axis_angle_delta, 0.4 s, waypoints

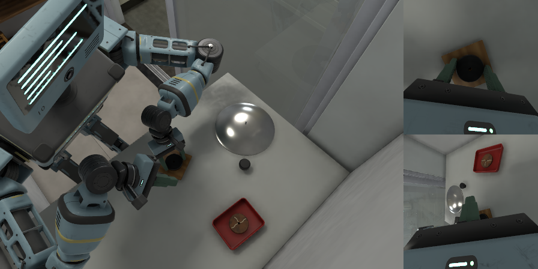R 505 -32 228, 55 48 -68, 3 -83 -56, 0. L 417 80 24, 31 -17 -94, -45 -89 1, 63. Base. Camera 706 -201 976, -24 40 -89, 87 50 -1

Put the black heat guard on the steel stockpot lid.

left position: 0.6 0.8 3.7; rotation: 0.01 0.02 1.00 2.0; gripper: 5.2
base: 0.0 0.0 0.0
